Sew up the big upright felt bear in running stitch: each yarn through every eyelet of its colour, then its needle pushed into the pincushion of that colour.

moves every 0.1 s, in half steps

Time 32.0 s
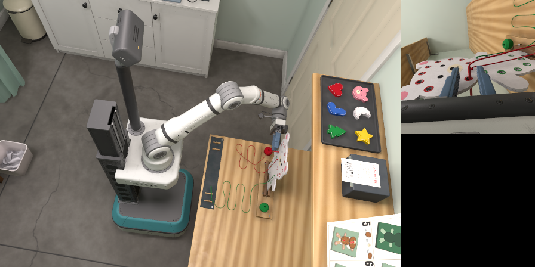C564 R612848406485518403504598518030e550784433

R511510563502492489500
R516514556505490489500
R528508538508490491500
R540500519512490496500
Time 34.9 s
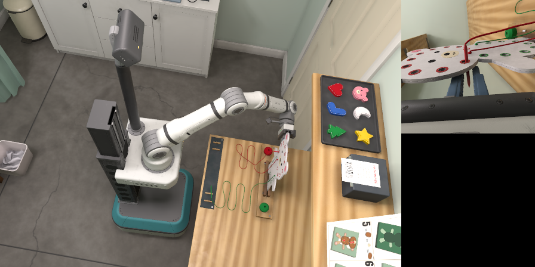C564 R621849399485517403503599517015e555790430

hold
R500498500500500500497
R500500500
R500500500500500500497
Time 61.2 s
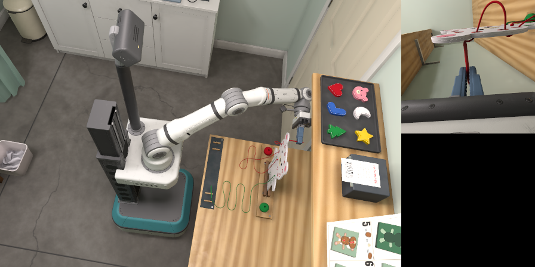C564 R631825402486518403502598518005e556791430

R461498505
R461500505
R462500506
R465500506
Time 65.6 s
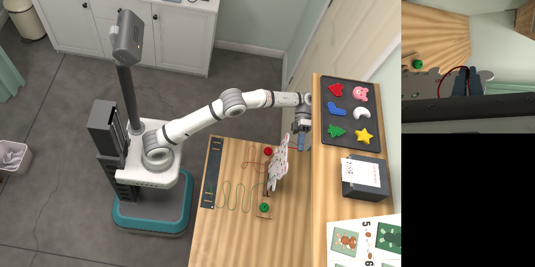C564 R631825392487526404496403474005e553784424

R468500505
R468500505
R468500505
R469498506
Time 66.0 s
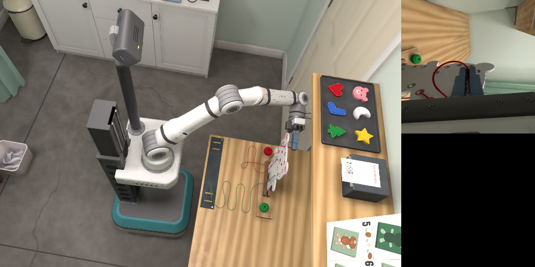C564 R624825393487526404496403474005e548779425

R473498504
R479498503502502501525
hold
R497500501
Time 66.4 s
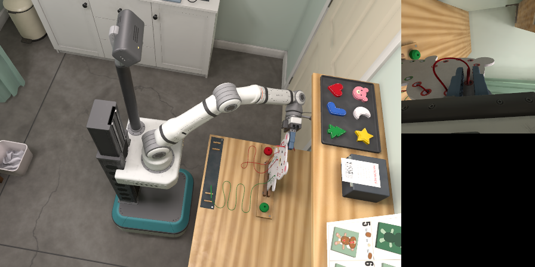C564 R621825394487526405496404474020e546776425

hold
hold
hold
R499498502
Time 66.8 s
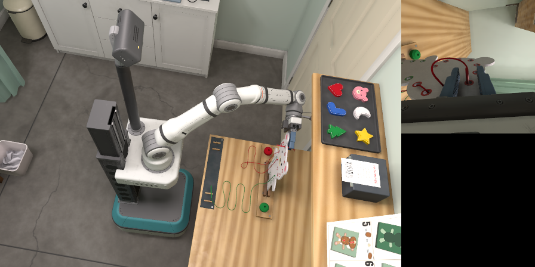C564 R621825394486526405496404474030e546776425

R501496510
R503492524
R512488544504500498500
R519482561511502495500
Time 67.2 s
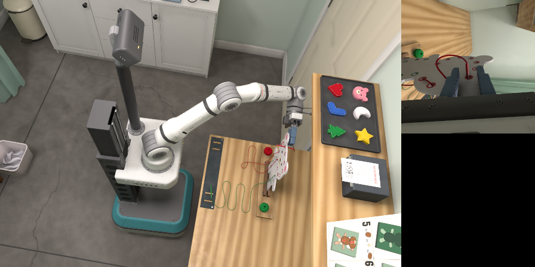C564 R623823401487529405495404472030e546777427

R522478565515504496500
R518480560515504496500
R496486545513500499500
R470490531508498503500
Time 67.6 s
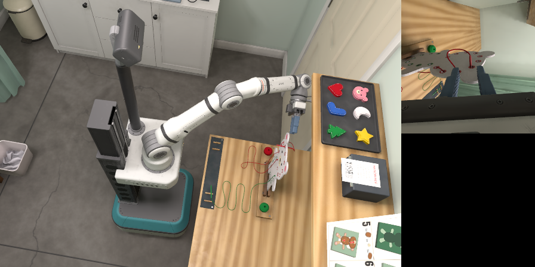C564 R624819412486538409493408462030e548781431

R448492516504496505500
R439498505499494504500
R439508483492496504500
R443516462487500501500
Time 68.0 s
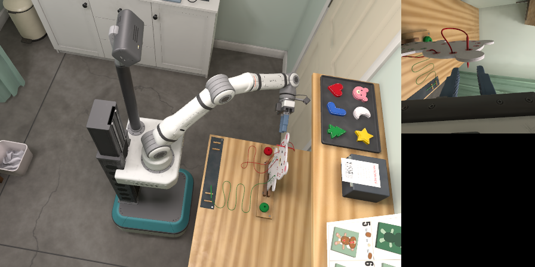C564 R612820411487535407497406465030e539771431

R451522448484504502500
R455522448486504500500
R470516458490502501500
R483510472
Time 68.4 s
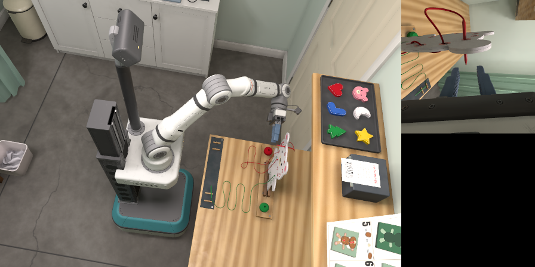C564 R604824401486527405497404474030e535767427

R494504487
R498500496498500499500
hold
R500500500500500500500
R501502498
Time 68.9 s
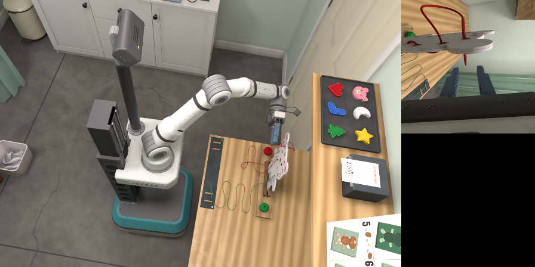C564 R603824400486526405496403474030e535766426

R503504492499500497500
R507506486499502494500
R517506482499502494500
R526506483501502496497
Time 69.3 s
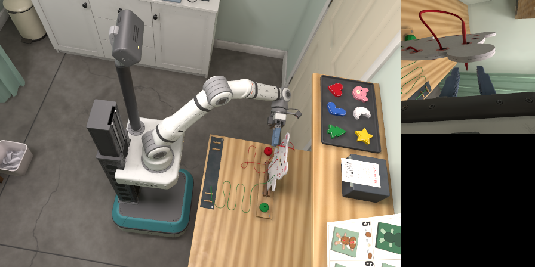C564 R605825398486526405493403475030e536767425

R527504489
R522500493
R514498497500498500497
hold
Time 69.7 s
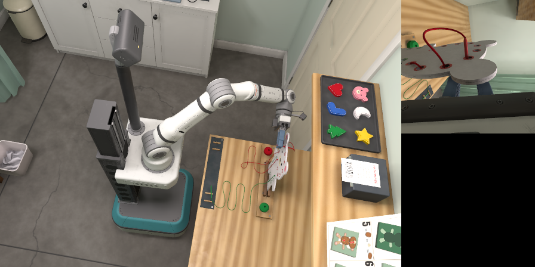C564 R610826396486527405493404474024e539769425

R500498500500500500497
hold
R500500500500500500497
hold
